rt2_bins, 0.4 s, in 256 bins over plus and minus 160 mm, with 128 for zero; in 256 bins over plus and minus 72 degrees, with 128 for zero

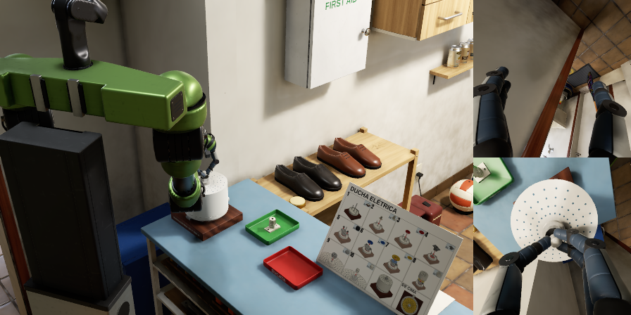R 621 -46 1078, 0 0 -100, -62 78 0, 3, tips 0 -8 143, 12 11 146, -12 13 146. L 532 686 1112, 33 34 -88, -94 6 -33, 126, tips 0 75 145, 12 -74 147, -12 -74 147. Base. Camera -994 -764 2129, 82 30 -49, 34 -94 -2

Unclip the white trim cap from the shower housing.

0 128 129 132 128 128 128 255 128 128 128 128 128 128 128 128 128 128 128 128 128 128 128 0 128 128 128 128 128 128 128 128 128 128 128 128
